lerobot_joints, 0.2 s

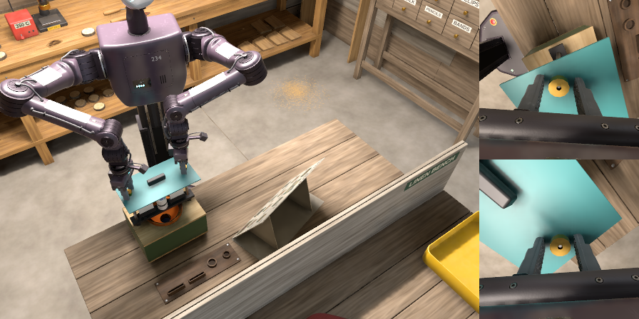R joints 113 41 -127 118 -63 5 -82, 414 -178 1053, 0 1 -100, 90 -44 0, 40. L joints 102 20 -111 117 -70 2 81, 360 41 1053, 1 0 -100, 96 -26 1, 40. Torso joints 882. Base. Camera 1443 -102 2231, -65 22 -73, 33 94 -1
{"right_j1.pos": 112.5, "right_j2.pos": 41.4, "right_j3.pos": -126.5, "right_j4.pos": 117.6, "right_j5.pos": -63.3, "right_j6.pos": 5.2, "right_j7.pos": -81.9, "right_grip.pos": 36, "left_j1.pos": 102.4, "left_j2.pos": 19.9, "left_j3.pos": -111.5, "left_j4.pos": 117.5, "left_j5.pos": -69.6, "left_j6.pos": 2.1, "left_j7.pos": 80.6, "left_grip.pos": 37, "t1.pos": 881.5, "forward.pos": 0.0, "left.pos": 0.0, "turn_left.pos": 0.0}

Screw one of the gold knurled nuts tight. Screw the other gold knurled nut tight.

{"right_j1.pos": 113.1, "right_j2.pos": 41.2, "right_j3.pos": -127.1, "right_j4.pos": 117.8, "right_j5.pos": -62.9, "right_j6.pos": 5.4, "right_j7.pos": -107.8, "right_grip.pos": 36, "left_j1.pos": 101.7, "left_j2.pos": 19.9, "left_j3.pos": -110.6, "left_j4.pos": 117.2, "left_j5.pos": -70.5, "left_j6.pos": 2.0, "left_j7.pos": 106.5, "left_grip.pos": 37, "t1.pos": 881.2, "forward.pos": 0.0, "left.pos": 0.1, "turn_left.pos": 0.0}
